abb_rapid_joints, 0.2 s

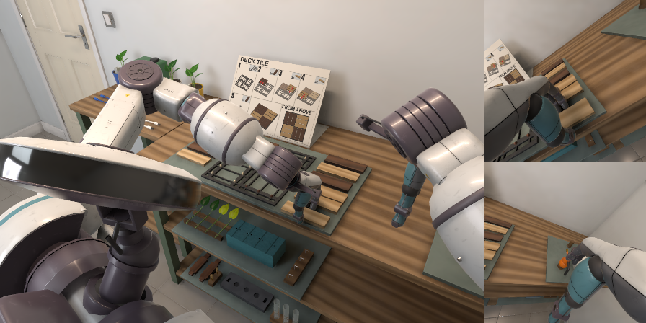R joints 135 61 -65 125 -105 105 -109, 644 -265 277, 0 0 -100, 97 -26 0, 119, tips 21 -14 152, 30 130 154, 6 130 155. L joints 147 35 -112 123 61 -78 102, 695 39 36, 0 1 -100, -99 -16 0, 51, tips 22 -22 153, 30 -93 155, 5 -93 154. Torso joints 270. Base. Camera 56 -382 753, 56 59 -57, 70 -72 -6
T_ROB_R: MoveAbsJ [135.1,61.4,-65.2,124.8,-105.3,105.2,-108.9], vmax, fine, tool0;
T_ROB_R: g_MoveTo 119.0;
T_ROB_R: Set_thumb [21.3,-13.6,151.9];
T_ROB_R: Set_index [29.9,129.6,153.6];
T_ROB_R: Set_middle [5.7,130.3,154.5];
T_ROB_L: MoveAbsJ [146.8,34.6,-112.5,122.6,60.6,-77.7,102.4], vmax, fine, tool0;
T_ROB_L: g_MoveTo 50.5;
T_ROB_L: Set_thumb [21.8,-22.4,153.3];
T_ROB_L: Set_index [29.8,-93.4,155.1];
T_ROB_L: Set_middle [5.4,-93.3,154.1];
Set_torso [270.1];
Set_base [0.0,0.0,0.0];

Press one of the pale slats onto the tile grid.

T_ROB_R: MoveAbsJ [135.2,61.4,-65.1,124.7,-105.2,105.2,-109.0], vmax, fine, tool0;
T_ROB_R: Set_thumb [21.2,-13.5,151.9];
T_ROB_R: Set_index [30.0,129.5,153.6];
T_ROB_R: Set_middle [5.7,130.2,154.5];
T_ROB_L: MoveAbsJ [147.4,34.4,-113.5,123.0,59.9,-77.1,103.5], vmax, fine, tool0;
T_ROB_L: Set_thumb [21.7,-22.6,153.2];
T_ROB_L: Set_index [29.8,-93.3,155.1];
Set_torso [269.0];
Set_base [0.1,0.0,0.0];
